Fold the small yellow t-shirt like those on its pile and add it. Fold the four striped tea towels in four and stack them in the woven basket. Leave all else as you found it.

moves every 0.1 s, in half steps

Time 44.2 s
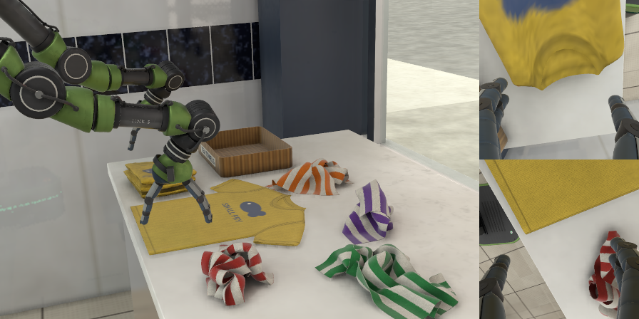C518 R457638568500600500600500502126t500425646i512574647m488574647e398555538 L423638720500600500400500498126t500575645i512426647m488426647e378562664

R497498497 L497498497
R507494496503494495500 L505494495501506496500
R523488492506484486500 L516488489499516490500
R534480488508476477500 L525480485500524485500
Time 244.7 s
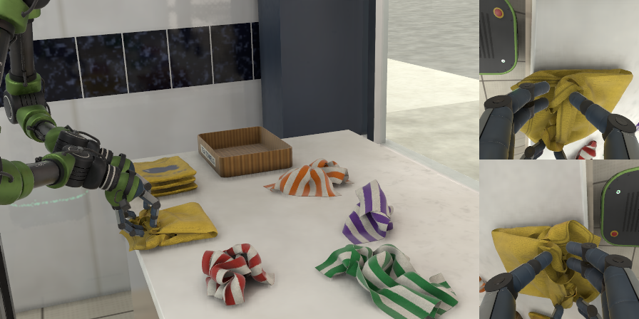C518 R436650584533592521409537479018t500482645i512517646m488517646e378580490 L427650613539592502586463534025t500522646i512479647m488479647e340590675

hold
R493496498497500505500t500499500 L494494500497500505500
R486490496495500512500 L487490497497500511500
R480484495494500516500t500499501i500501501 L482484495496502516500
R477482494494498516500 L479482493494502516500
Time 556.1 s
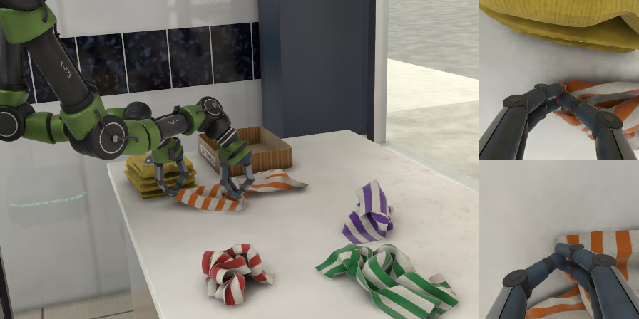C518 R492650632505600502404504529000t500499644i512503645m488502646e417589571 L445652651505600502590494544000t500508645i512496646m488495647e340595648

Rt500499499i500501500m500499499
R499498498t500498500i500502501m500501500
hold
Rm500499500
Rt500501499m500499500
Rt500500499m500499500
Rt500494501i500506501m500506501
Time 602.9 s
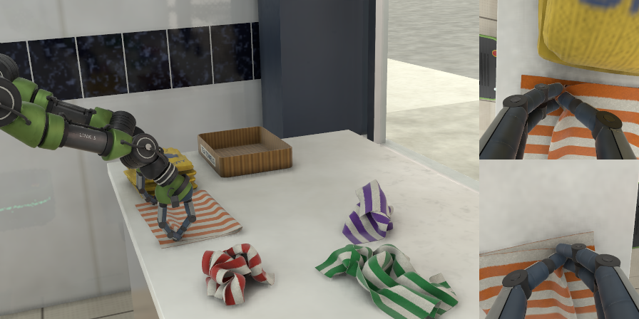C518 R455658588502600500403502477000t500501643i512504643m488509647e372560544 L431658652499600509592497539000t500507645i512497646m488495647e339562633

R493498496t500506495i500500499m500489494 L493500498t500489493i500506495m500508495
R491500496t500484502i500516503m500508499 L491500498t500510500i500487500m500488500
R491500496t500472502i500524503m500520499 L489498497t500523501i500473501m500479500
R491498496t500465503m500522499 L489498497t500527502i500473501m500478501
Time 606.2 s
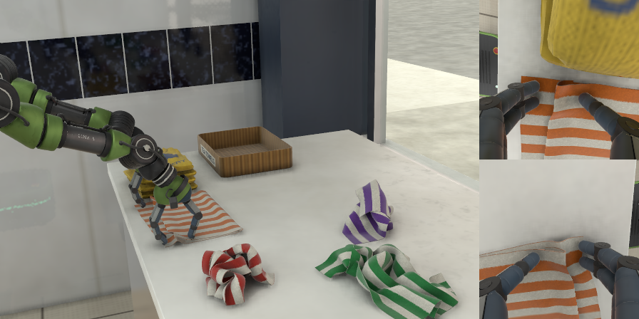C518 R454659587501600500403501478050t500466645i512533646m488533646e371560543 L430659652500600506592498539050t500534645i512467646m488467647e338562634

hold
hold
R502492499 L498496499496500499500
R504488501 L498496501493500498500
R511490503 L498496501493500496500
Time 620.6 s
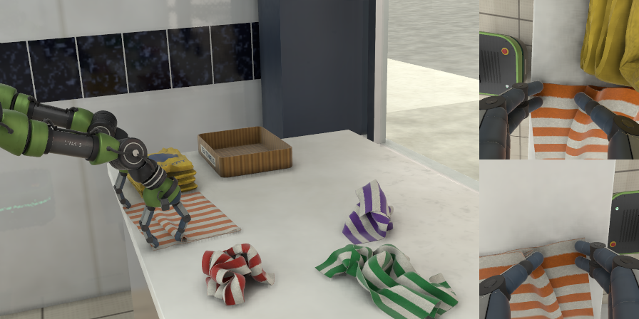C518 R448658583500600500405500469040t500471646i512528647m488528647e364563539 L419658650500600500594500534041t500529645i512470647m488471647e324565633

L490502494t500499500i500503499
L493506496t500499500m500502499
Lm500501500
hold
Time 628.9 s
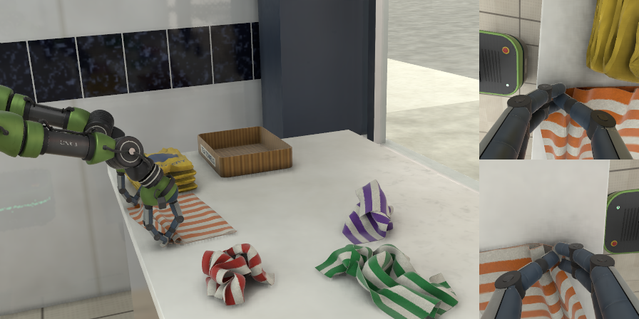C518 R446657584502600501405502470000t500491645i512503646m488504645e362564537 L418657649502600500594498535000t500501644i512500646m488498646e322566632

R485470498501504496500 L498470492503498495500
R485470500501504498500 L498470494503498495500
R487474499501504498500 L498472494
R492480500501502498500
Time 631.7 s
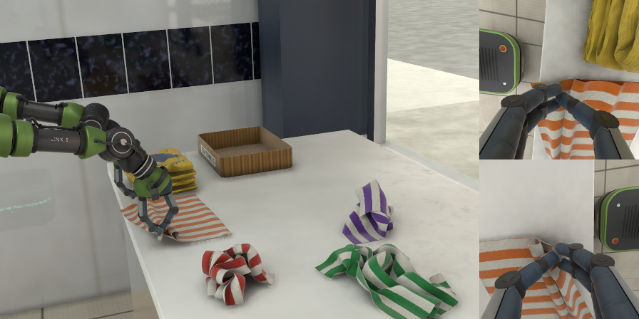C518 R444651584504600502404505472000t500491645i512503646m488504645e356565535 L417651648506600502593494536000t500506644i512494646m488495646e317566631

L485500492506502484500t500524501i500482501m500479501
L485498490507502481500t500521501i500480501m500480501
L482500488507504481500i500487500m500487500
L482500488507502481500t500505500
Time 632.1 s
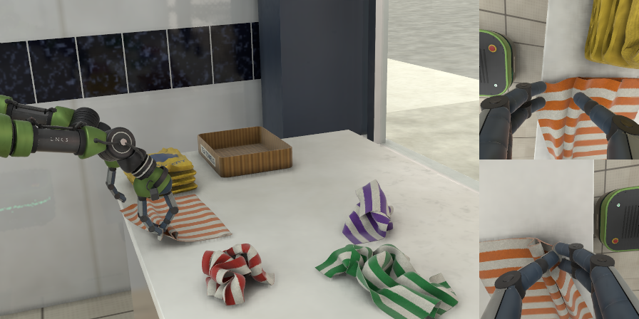C518 R444651584504600502404505472000t500491645i512503646m488504645e356565535 L415651646515599506592484535037t500528646i512474647m488474647e311567631

L482500488507502481500
L482500488507502481500t500499500
L482500488507504479500
L483500490507504479500
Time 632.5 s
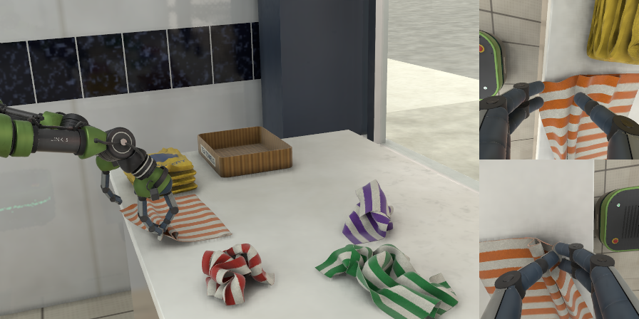C518 R444651584504600502404505472000t500491645i512503646m488504645e356565535 L413652645525596509591473533038t500528646i512473647m488473647e305567630

L482500488507504479500
L482500488505504482500
L482500488505502482500
L485502490505502482500
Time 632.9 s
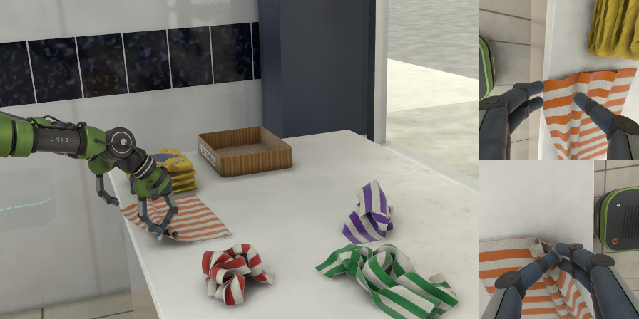C518 R444651584504600502404505472000t500491645i512503646m488504645e356565535 L411651643535593512588463530038t500528646i512472647m488473647e300566630

L487512491504502486500
L494520493
L497528497
L499532498
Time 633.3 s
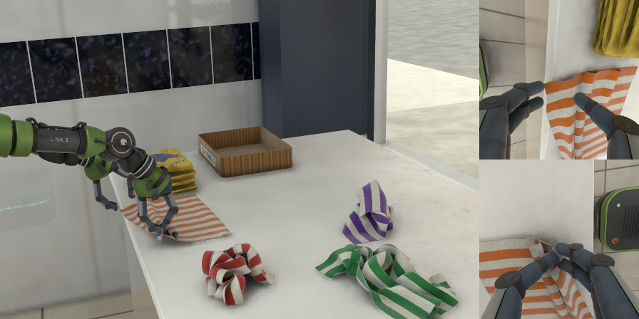C518 R444651584504600502404505472000t500491645i512503646m488504645e356565535 L410655642539591513586459529038t500528646i512472647m488473647e299566631

R498500499 L500534500
L500532500
L498524499
hold
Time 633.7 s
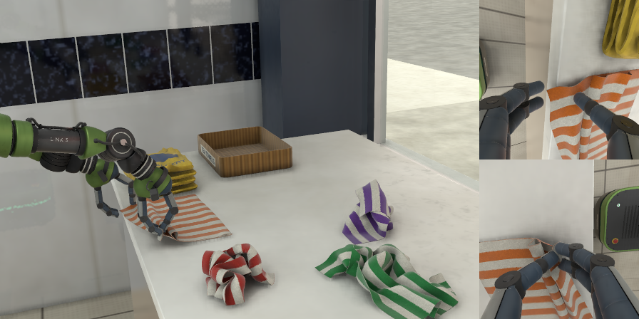C518 R444652584504600502404505472000t500491645i512503646m488504645e356565535 L410660642539591513586459529038t500528646i512472647m488473647e302567631

hold
hold
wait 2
L498500501
L498502501
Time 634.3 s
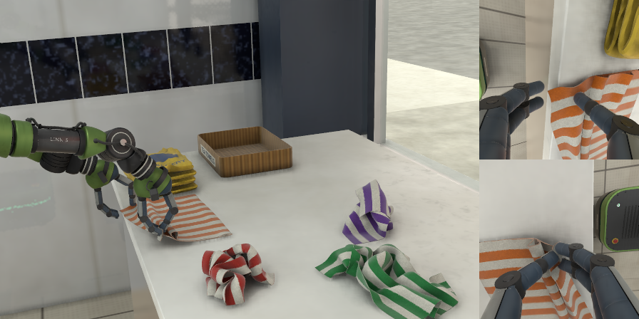C518 R444652584504600502404505472000t500491645i512503646m488504645e356565535 L410660642539591513586459529038t500528646i512472647m488473647e302567631

L498504501
L498506501
L500508500
L498508501
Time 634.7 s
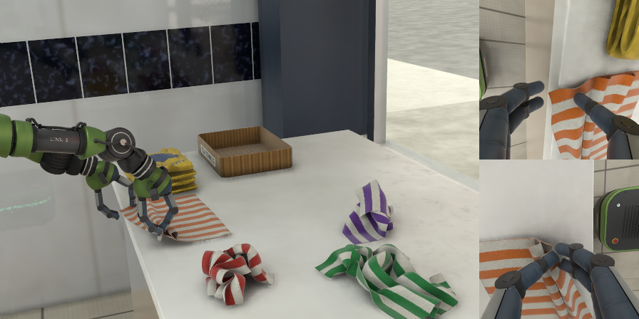C518 R444652584504600502404505472000t500491645i512503646m488504645e356565535 L410661642539591513586459529038t500528646i512472647m488473647e303567631

L498508501
L498506499
L499506498
L499508498
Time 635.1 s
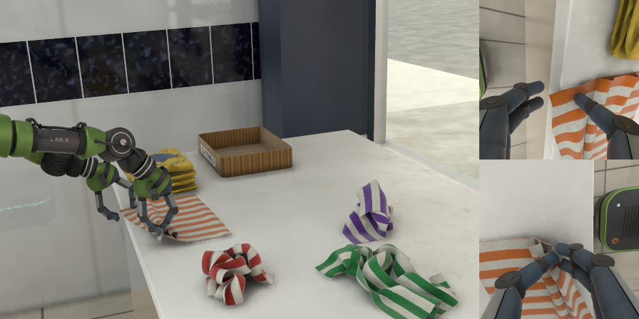C518 R444652584504600502404505472000t500491645i512503646m488504645e356565535 L410662642539591513586459529038t500528646i512472647m488473647e304567631

L500508500
L498508501
L498498499
hold
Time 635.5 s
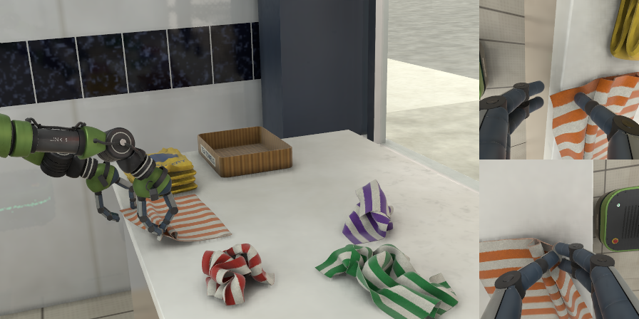C518 R444652584504600502404505472000t500491645i512503646m488504645e356565535 L410663642539591513586458529039t500529646i512472647m488473647e304567631

hold
hold
hold
hold
L498498501501502502500t500494500i500506500m500506500
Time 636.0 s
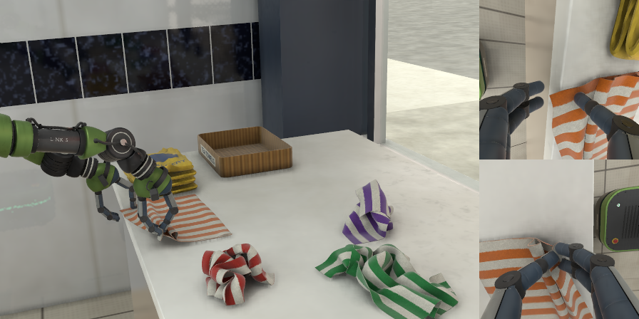C518 R444652584504600502404505472000t500491645i512503646m488504645e356565535 L410662642539591513586459529039t500528646i512472647m488473647e304567631

L501498502
L502496501i500506500
L502498501t500494500i500506500m500506500
L502498501t500494500i500506500m500506500
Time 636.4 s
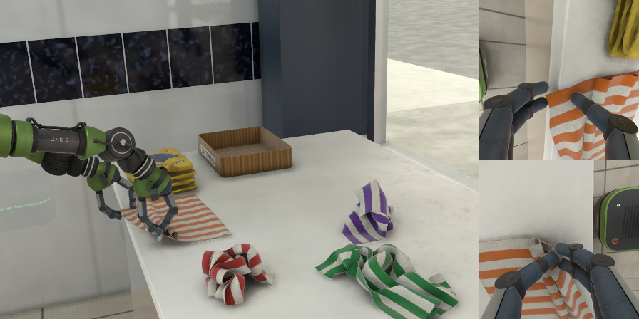C518 R444652584504600502404505472000t500491645i512503646m488504645e356565535 L411662643539591513587459528028t500523646i512479647m488479647e304567631

L500496500t500494500i500506500m500506500
Lt500493500i500506500m500506500
L493498498t500493500i500506500m500506500
L491498496t500493499i500506499m500506499
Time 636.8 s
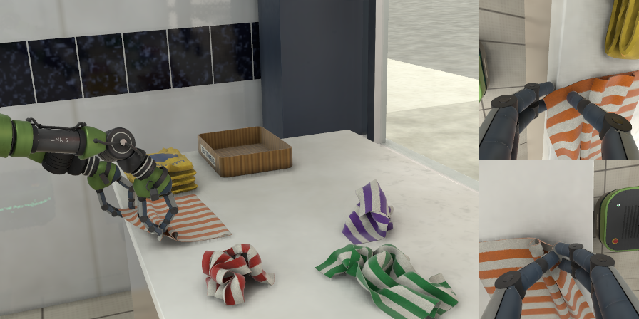C518 R444652584504600502404505472000t500491645i512503646m488504645e356565535 L411661643539591513587459528015t500518646i512486647m488486647e304567631

L489498497t500492499i500506500m500506500
L489498497t500498499i500506500m500506500
L489498497i500505500m500505500
L491498496i500506500m500506500
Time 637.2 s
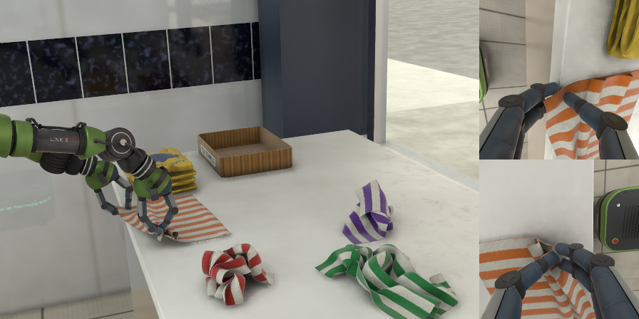C518 R444652584504600502404505472000t500491645i512503646m488504645e356565535 L410661642539591513587459528005t500514646i512492647m488492647e302567631

Li500506500m500506500
L495496497i500506500m500505500
Lt500496498i500504498m500503498
Lt500493497i500505497m500504497
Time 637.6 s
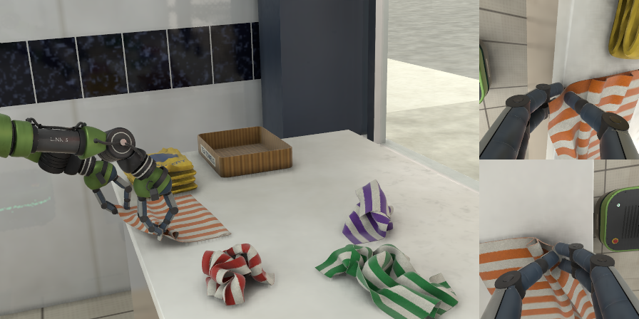C518 R444652584504600502404505472000t500491645i512503646m488504645e356565535 L409661642538591513587460528000t500514645i512498647m488497647e301567631

Lt500493498
Lm500503499
Lt500494498i500504498m500504498
Lt500493498i500505498m500505498
Lt500492497
L500498500i500506497m500506497
L501490502499498502500t500491496i500507497m500507497
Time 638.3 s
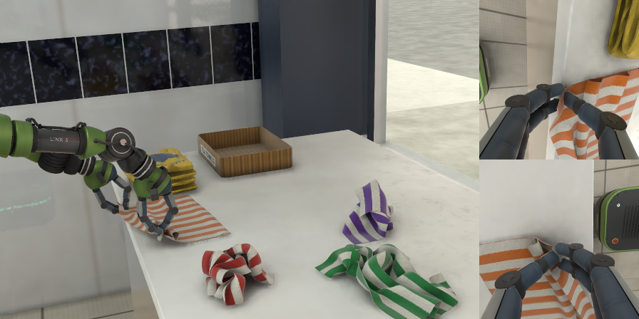C518 R444652584504600502404505472000t500491645i512503646m488504645e356565535 L409660642538591513587459528000t500511645i512499646m488498646e301567631

L504480501t500490496m500508497
L505472503497496505500i500508496
L507470502497496505500i500507497
L507468502498496507500m500509496
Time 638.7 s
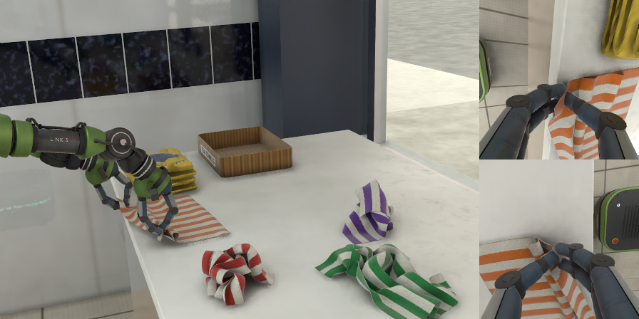C518 R444652584504600502404505472000t500491645i512503646m488504645e356565535 L410657643536592512587462530000t500511645i512500646m488498646e301567631

L507468502498498507500t500489495i500508496
L506466500497498505500t500488495m500510495
L506468500495498505500t500487494i500509495
Lm500511494
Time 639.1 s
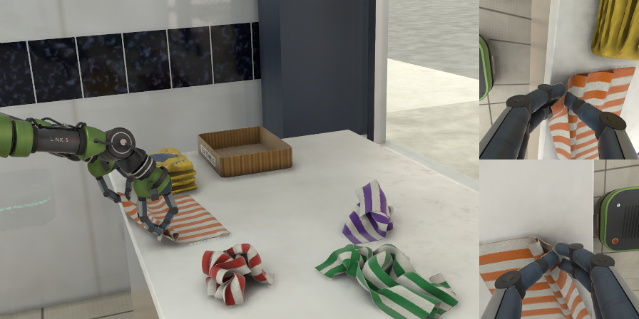C518 R444652584504600502404505472000t500491645i512503646m488504645e356565535 L411652643533594511588465532000t500511644i512500645m488498646e300567631

L502486499t500486493i500510495m500512494
Lt500485493
Lt500484492i500511494m500513493
hold
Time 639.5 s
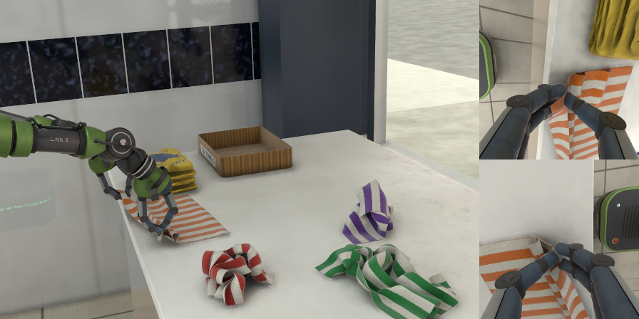C518 R444652584504600502404505472000t500491645i512503646m488504645e356565535 L411651643532594510588466533000t500510644i512501645m488498646e300567630

Lt500483492i500512494m500514493
R498496499 L500496500t500482491i500513493
R493482496501502496500 L504478501499496502500m500515492
R486466494504506493500 L507458502498494507500t500481490i500514492
R480452489505508488500 L511442503496492509500m500516491
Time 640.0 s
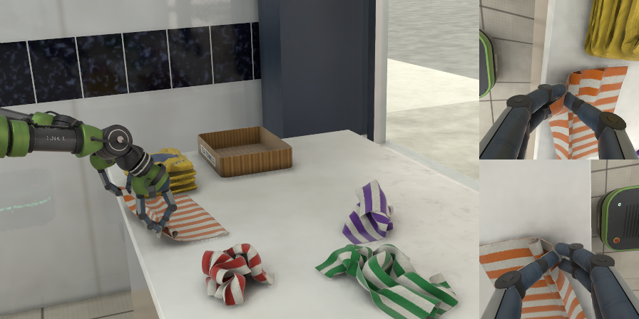C518 R443649583507600503404507474000t500491645i512503646m488504645e354566533 L412647643530595510588468535000t500510644i512501645m488498646e300567630

R476446488505508488500 L511436503494492510500t500480489i500515492m500517491
R478442488504508486500 L513432503494492510500
R478444490504510486500 L513432503493492510500
R478444490504510486500 L515432502493492510500
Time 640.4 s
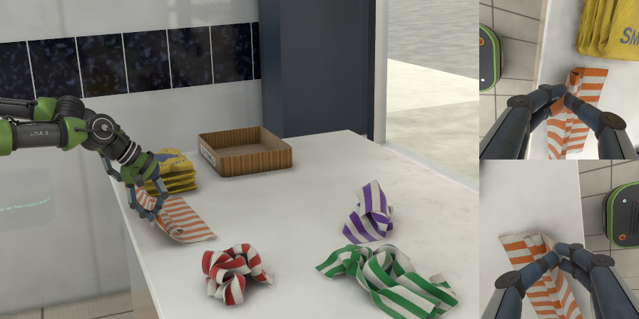C518 R440640582514599505403515479000t500491645i512503646m488504645e347567528 L414637644525596509588474539000t500510644i512501645m488498646e301567630

R478444490505510488500 L513432503493492510500
R480440489506508490500 L509430502496494509500
R483438490 L504430501498494507500
R487434491 L498430499
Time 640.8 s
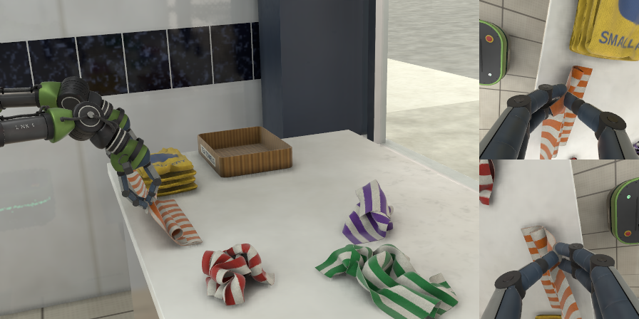C518 R437631580519598507404520483000t500491645i512503646m488504645e340567524 L416627644520598507588479543000t500510644i512501645m488499646e303567630

R490432493 L493432498
R492432494 L491432496
R492432494 L491432496
R492432494 L493430496
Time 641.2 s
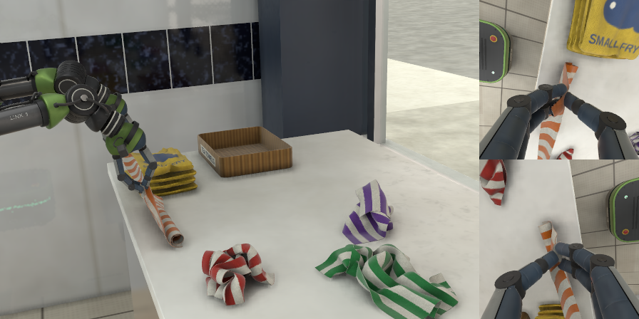C518 R436621579520598507404520483000t500491645i512503646m488504645e338567523 L415616644520598507587479544000t500510644i512501645m488499646e302567630

R492432494 L493430496
R492430494 L493430496
R492430492 L491432496
R492430492 L491432496
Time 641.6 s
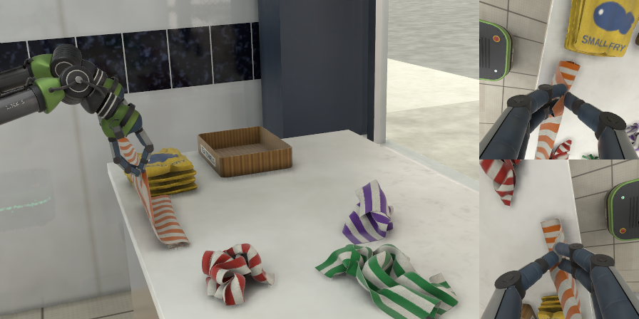C518 R435610578519598507404520483000t500492645i512503646m488504645e337567522 L414606643520598507587479544000t500510644i512501645m488499646e302567630

R492432494 L491432496
R492432494 L491430496
R492430494 L491430498
R492430494 L491430496
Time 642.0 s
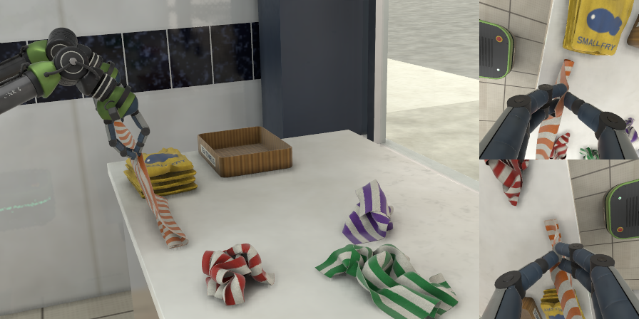C518 R434599578519598507404520483000t500491645i512503646m488504645e337567522 L413595643520598507587479544000t500510644i512501645m488499646e303567630

R492430494 L491430496
R490432493499500498500 L491432496
R488432493499500496500 L488432495502500499500
R483434492498500492500 L484434494505500496500
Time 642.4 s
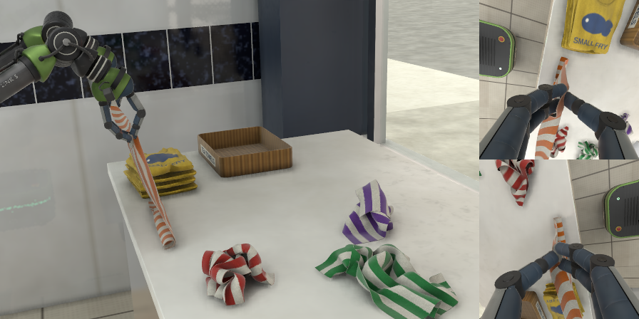C518 R433589577521598507404521483000t500491645i512503646m488504645e338567523 L411584642520598507587479544000t500510644i512501645m488499646e305567631

R479434491497500490500 L479434491509502493500
R474436491496500487500 L474436491510502491500
R473436491496500485500 L473436491512500490500
R473436491496500485500 L473436491512500490500
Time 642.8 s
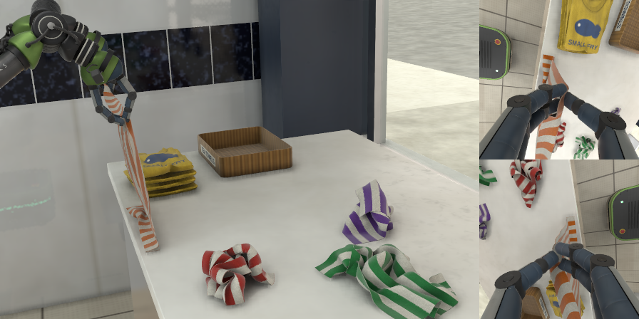C518 R430579575527596505406528482000t500492645i512503646m488504645e337567521 L408574641525596513587472542000t500510644i512501645m488498646e304567631

R473436491496500485500 L473436491514500490500
R470444490498498484500 L470444490513500488500
R466454489497498482500 L466454489513502486500
R459468487500498479500 L461470486512502484500t500480489
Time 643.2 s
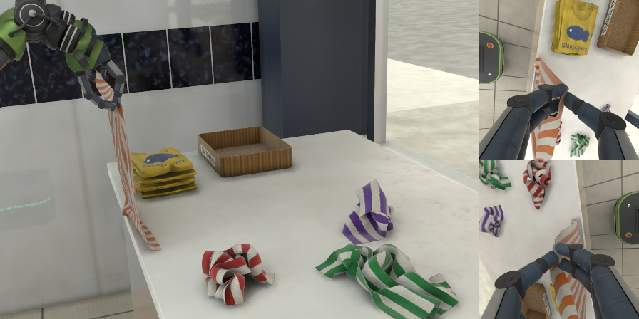C518 R426570574536593503409536481000t500492645i512503646m488504645e334566518 L404566640531593519585464539000t500510644i512501645m488498646e300567632

R454482486502498477500 L454482484514502482500
R450490485502498477500 L449492483513502480500
R449496483502498477500 L449496483513502480500
R449496483501498475500 L449496483512502478500
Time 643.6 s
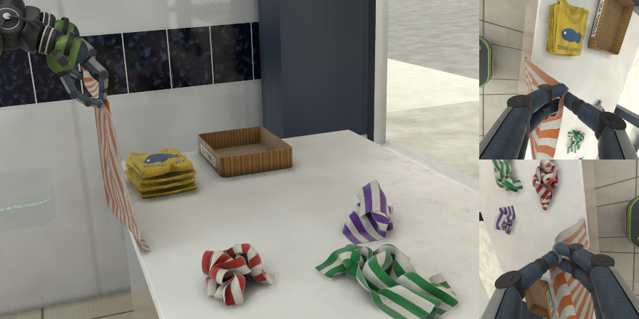C518 R418569572547588504414547481000t500492645i512503646m488504645e327564508 L397564637541588525581453536000t500510644i512501645m488498646e288565635

R454500484502498477500 L454498484513502480500
R466498489501498483500 L466498489510502485500
R481498493501498489500
hold
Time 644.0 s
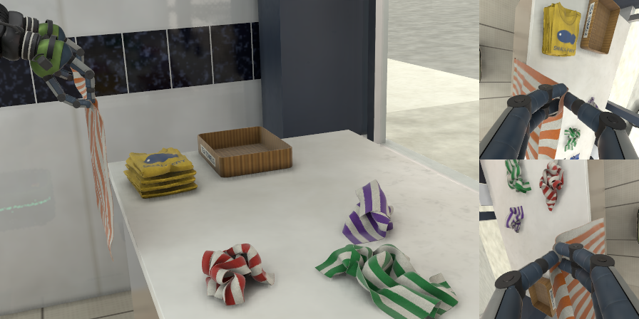C518 R413568570555583506419555480000t500492645i512503646m488504645e322560497 L392564636548583529577445532000t500510644i512501645m488498646e278561642

L498500501
hold
hold
hold
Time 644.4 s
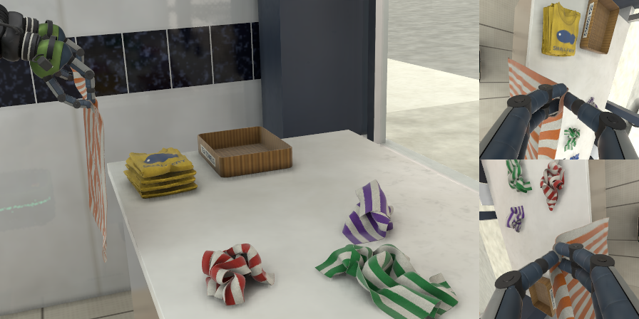C518 R414568570555583506419555480000t500492645i512503646m488504645e322560496 L392564636548583529577445532000t500510644i512501645m488498646e277561642

R498500499
hold
hold
hold
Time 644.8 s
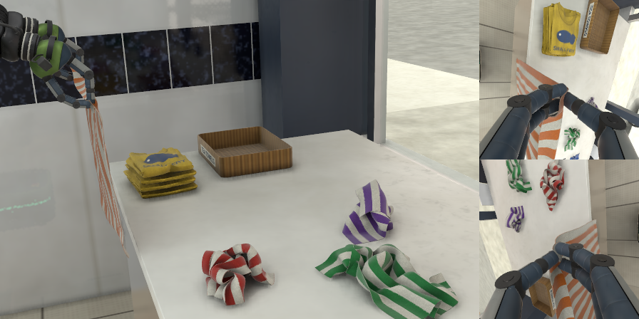C518 R413568570555583506419555480000t500492645i512503646m488504645e322560496 L392564636548583529577445532000t500510644i512501645m488498646e277561642

hold
hold
hold
R501518498502500508500 L502518499493500504500
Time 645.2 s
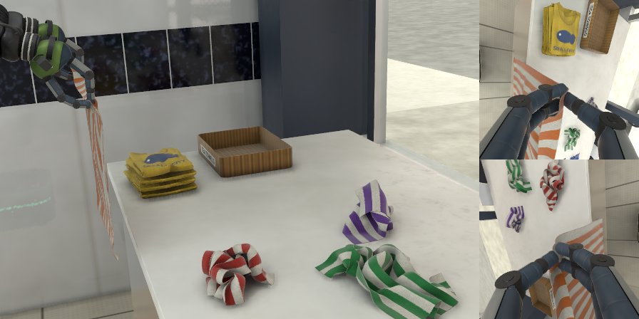C518 R413569570555583506419555480000t500492645i512503646m488504645e322560496 L392564636548583529577445532000t500510644i512501645m488498646e277561642

R505538496504502515500 L503538497488500510500
R509554495506502521500 L508554498483500513500
R511560495507502523500 L508560498482500516500
R510564493507502525500 L510562497480500516500
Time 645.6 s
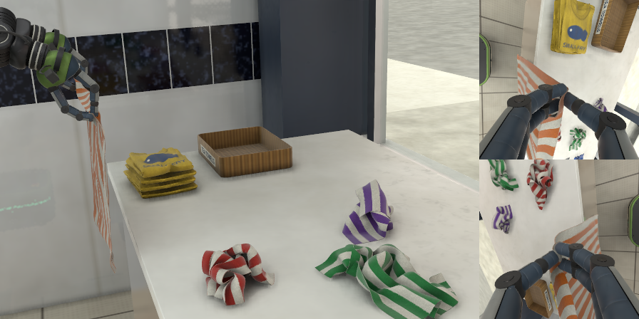C518 R415577569546588508414547482000t500492645i512503646m488504645e320560499 L393572635542588521580453536000t500510644i512501645m488498646e278561640

R510564493507502525500 L510562497480498516500
R510562493507502525500 L510560497480498516500
R515554496505500524500 L515554500482498516500
R530540504502500520500 L528540504486500516500
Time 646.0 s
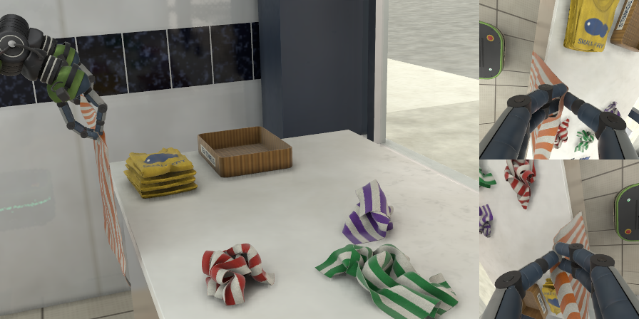C518 R416586569534593510408535484000t500492645i512503646m488504646e319561504 L395582635534593512584464542000t500510644i512501645m488498646e280562636

R544524510499500519500 L544524510490500515500
R557512517497500518500 L556512515492500517500
R563506517496500516500 L564506519494500516500
R566504519494500516500 L566504519494500516500
